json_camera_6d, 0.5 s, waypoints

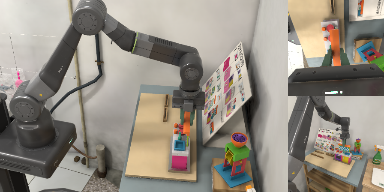R 154 91 1423, 0 81 58, 99 6 -8, 21. Base. Camera 1090, 0 -81 -58
{"arm": {"position": [0.154, 0.091, 1.423], "rotation": [0.104, -0.581, 0.807, 0.995, 0.061, -0.084], "gripper": 0.021}, "base": [0.000, 0.000, 0.000]}

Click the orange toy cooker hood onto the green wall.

{"arm": {"position": [0.154, 0.098, 1.428], "rotation": [0.104, -0.581, 0.807, 0.995, 0.062, -0.083], "gripper": 0.000}, "base": [0.000, 0.000, 0.000]}
